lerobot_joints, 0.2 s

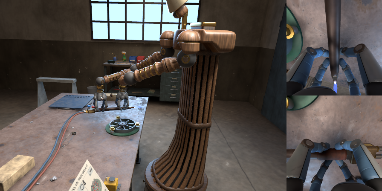R joints 54 61 -96 89 60 -81 70, 705 -314 835, 4 2 -100, 84 -53 3, 41, tips 0 -32 177, 24 -9 174, -10 29 175, -30 9 175. L joints -25 67 -94 61 69 -76 -124, 490 -365 824, 2 2 -100, 84 -55 1, 35, tips 0 30 177, 24 -6 176, 5 -25 176, -27 5 175. Torso joints 428. Base. Camera 571 1512 1571, -15 -94 -31, -99 15 3
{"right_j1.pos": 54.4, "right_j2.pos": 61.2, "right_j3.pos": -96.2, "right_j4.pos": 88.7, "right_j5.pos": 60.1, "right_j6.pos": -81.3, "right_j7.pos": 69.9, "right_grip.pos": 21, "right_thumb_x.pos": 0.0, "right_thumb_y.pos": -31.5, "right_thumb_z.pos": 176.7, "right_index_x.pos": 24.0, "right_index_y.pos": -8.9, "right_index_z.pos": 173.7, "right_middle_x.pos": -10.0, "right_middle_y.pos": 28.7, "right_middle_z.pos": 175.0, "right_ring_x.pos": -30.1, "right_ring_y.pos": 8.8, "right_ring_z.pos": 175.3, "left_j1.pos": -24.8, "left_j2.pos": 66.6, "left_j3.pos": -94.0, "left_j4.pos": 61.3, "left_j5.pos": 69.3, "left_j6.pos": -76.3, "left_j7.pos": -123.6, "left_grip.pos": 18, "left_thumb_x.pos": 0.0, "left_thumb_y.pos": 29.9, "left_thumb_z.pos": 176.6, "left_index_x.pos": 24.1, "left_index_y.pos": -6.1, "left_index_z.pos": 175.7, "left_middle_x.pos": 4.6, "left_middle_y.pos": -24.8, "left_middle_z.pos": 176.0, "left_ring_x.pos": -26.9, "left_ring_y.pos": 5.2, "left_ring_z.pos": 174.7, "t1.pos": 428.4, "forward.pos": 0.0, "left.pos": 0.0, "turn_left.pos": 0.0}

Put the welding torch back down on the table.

{"right_j1.pos": 52.8, "right_j2.pos": 60.1, "right_j3.pos": -97.5, "right_j4.pos": 84.3, "right_j5.pos": 60.1, "right_j6.pos": -80.3, "right_j7.pos": 67.6, "right_grip.pos": 13, "right_thumb_x.pos": 0.0, "right_thumb_y.pos": -9.6, "right_thumb_z.pos": 164.7, "right_index_x.pos": -0.2, "right_index_y.pos": -0.1, "right_index_z.pos": 158.4, "right_middle_x.pos": -0.4, "right_middle_y.pos": 1.1, "right_middle_z.pos": 158.4, "right_ring_x.pos": -1.0, "right_ring_y.pos": -0.1, "right_ring_z.pos": 158.4, "left_j1.pos": -26.5, "left_j2.pos": 64.6, "left_j3.pos": -93.0, "left_j4.pos": 56.3, "left_j5.pos": 70.2, "left_j6.pos": -73.4, "left_j7.pos": -126.1, "left_grip.pos": 10, "left_thumb_x.pos": 3.0, "left_thumb_y.pos": 6.2, "left_thumb_z.pos": 162.8, "left_index_x.pos": -4.6, "left_index_y.pos": 17.7, "left_index_z.pos": 155.5, "left_middle_x.pos": -18.3, "left_middle_y.pos": 4.5, "left_middle_z.pos": 155.8, "left_ring_x.pos": -4.0, "left_ring_y.pos": -18.1, "left_ring_z.pos": 160.5, "t1.pos": 428.1, "forward.pos": 0.1, "left.pos": 0.1, "turn_left.pos": 0.0}
